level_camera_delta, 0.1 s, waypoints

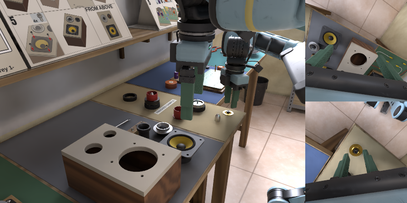R 285 420 857, -1 100 0, 28 0 -96, 34. L 76 215 456, 0 100 0, -32 0 -95, 110. Base. Camera 1250, -1 43 90, 100 2 0

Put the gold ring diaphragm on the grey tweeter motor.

R496521501 L500500500 B500500500
